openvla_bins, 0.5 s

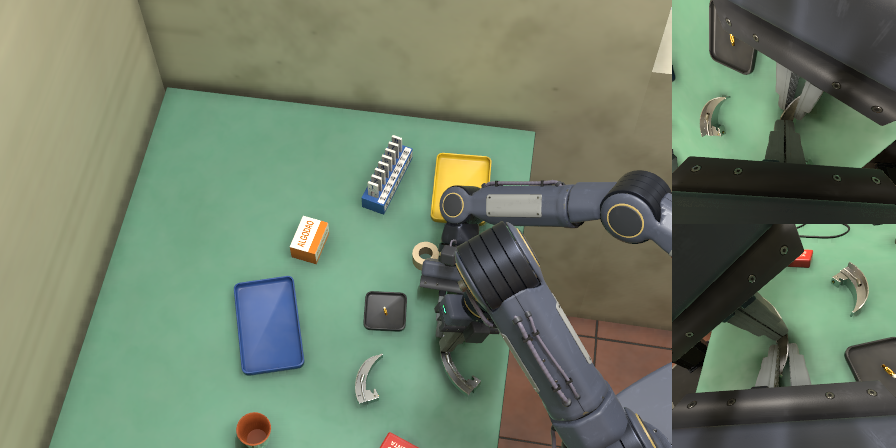R 193 188 1959, -13 99 10, -97 -15 18, 11. L 193 206 1929, -34 58 74, 93 7 37, 0. Camera 1807, -5 -51 -86

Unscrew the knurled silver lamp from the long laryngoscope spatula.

128 128 128 128 128 128 0 127 129 131 128 128 128 0
